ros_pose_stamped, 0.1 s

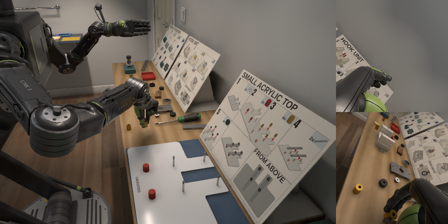R 437 -141 63, 4 7 -100, 39 92 8, 8, tips 16 35 124, 23 56 125, 6 60 126, -10 41 58, -21 40 52. L 473 186 367, 44 -90 7, -90 -44 -4, 96, tips 15 12 123, 21 -106 124, 4 -106 125, -13 -107 122, -28 -104 102. Base. Camera 327 -957 544, 21 86 -47, 97 -24 0
right_pose: {position: {x: 0.4372, y: -0.1413, z: 0.0631}, orientation: {x: 0.199, y: 0.979, z: 0.039, w: 0.015}}
right_gripper: {position: 0.0080}
right_thumb: {thumb_x: 0.0157, thumb_y: 0.0348, thumb_z: 0.1237}
right_index: {index_x: 0.0232, index_y: 0.0557, index_z: 0.1249}
right_middle: {middle_x: 0.0062, middle_y: 0.0600, middle_z: 0.1258}
right_ring: {ring_x: -0.0101, ring_y: 0.0407, ring_z: 0.0575}
right_little: {little_x: -0.0213, little_y: 0.0401, little_z: 0.0522}
left_pose: {position: {x: 0.4730, y: 0.1858, z: 0.3668}, orientation: {x: 0.571, y: -0.374, z: 0.628, w: 0.373}}
left_gripper: {position: 0.0960}
left_thumb: {thumb_x: 0.0150, thumb_y: 0.0120, thumb_z: 0.1231}
left_index: {index_x: 0.0211, index_y: -0.1056, index_z: 0.1242}
left_middle: {middle_x: 0.0040, middle_y: -0.1062, middle_z: 0.1253}
left_ring: {ring_x: -0.0126, ring_y: -0.1069, ring_z: 0.1215}
left_little: {little_x: -0.0281, little_y: -0.1044, little_z: 0.1022}
base: {forward: 0.0000, left: 0.0000, turn_left: 0.000}

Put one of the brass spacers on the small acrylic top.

right_pose: {position: {x: 0.4592, y: -0.1716, z: 0.0944}, orientation: {x: 0.254, y: 0.966, z: 0.038, w: 0.016}}
right_gripper: {position: 0.0000}
right_thumb: {thumb_x: 0.0158, thumb_y: 0.0445, thumb_z: 0.1213}
right_index: {index_x: 0.0224, index_y: 0.0525, index_z: 0.1235}
right_middle: {middle_x: 0.0058, middle_y: 0.0516, middle_z: 0.1218}
right_ring: {ring_x: -0.0102, ring_y: 0.0413, ring_z: 0.0570}
right_little: {little_x: -0.0211, little_y: 0.0406, little_z: 0.0516}
left_pose: {position: {x: 0.4727, y: 0.1855, z: 0.3669}, orientation: {x: 0.571, y: -0.374, z: 0.628, w: 0.373}}
base: {forward: 0.0000, left: 0.0001, turn_left: 0.000}
